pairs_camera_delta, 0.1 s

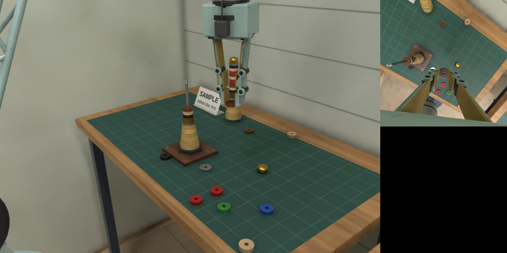R 113 -81 944, 6 91 42, 86 16 -48, 28. Camera 1343, -4 -91 -42

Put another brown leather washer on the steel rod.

position x=-36 y=-38 z=+10 rotation rx=+0.2 ry=-0.4 rz=+0.8 grip=-10
